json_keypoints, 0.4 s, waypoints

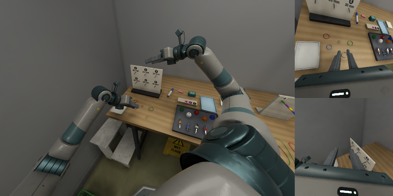R 597 -418 348, 86 29 -42, 16 -94 -31, 48. L 548 -258 92, 7 -66 -75, -76 -53 39, 24. Camera 123 -53 572, 61 -44 -66, -59 -81 0
{"right": {"points": [493.8, -451.7, 398.9, 591.7, -385.5, 359.0, 602.5, -449.5, 337.7]}, "left": {"points": [539.9, -179.6, 182.6, 531.8, -269.8, 100.9, 564.8, -246.8, 83.9]}}

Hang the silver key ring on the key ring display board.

{"right": {"points": [469.2, -402.7, 359.2, 561.9, -332.5, 313.9, 574.3, -396.1, 292.3]}, "left": {"points": [593.1, -179.5, 231.6, 555.8, -273.1, 164.3, 574.1, -257.5, 140.8]}}
